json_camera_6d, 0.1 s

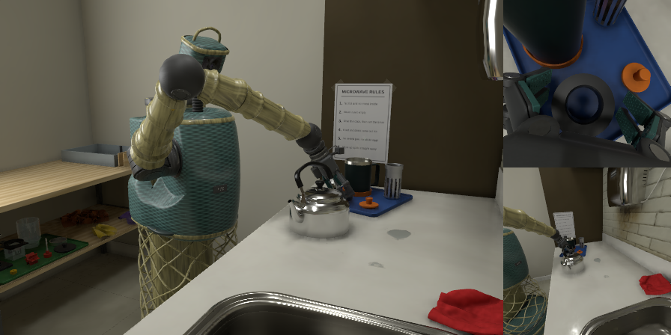R 307 86 1390, 53 82 23, 10 21 -97, 112. Camera 407, 0 -98 -21
{"arm": {"position": [0.307, 0.086, 1.390], "rotation": [0.842, -0.539, -0.027, 0.103, 0.211, -0.972], "gripper": 0.112}}

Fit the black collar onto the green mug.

{"arm": {"position": [0.307, 0.086, 1.390], "rotation": [0.842, -0.539, -0.027, 0.104, 0.210, -0.972], "gripper": 0.112}}
